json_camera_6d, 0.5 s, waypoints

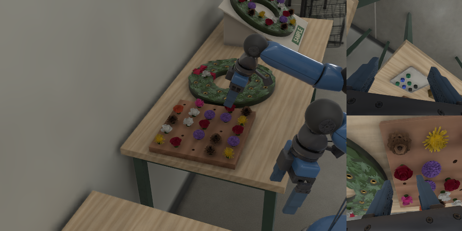R 196 -57 1420, -27 72 64, -28 58 -77, 46. L 260 182 970, -23 80 55, 8 58 -81, 94. Base. Camera 1618, -7 -81 -58
{"right": {"position": [0.196, -0.057, 1.420], "rotation": [0.922, 0.385, -0.049, -0.283, 0.578, -0.765], "gripper": 0.046}, "left": {"position": [0.260, 0.182, 0.970], "rotation": [0.970, 0.142, 0.197, 0.080, 0.578, -0.812], "gripper": 0.094}, "base": [0.000, 0.000, 0.000]}

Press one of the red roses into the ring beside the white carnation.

{"right": {"position": [0.200, -0.028, 1.441], "rotation": [0.922, 0.384, -0.050, -0.283, 0.578, -0.766], "gripper": 0.046}, "left": {"position": [0.260, 0.182, 0.970], "rotation": [0.970, 0.142, 0.197, 0.080, 0.578, -0.812], "gripper": 0.094}, "base": [0.000, 0.000, 0.000]}
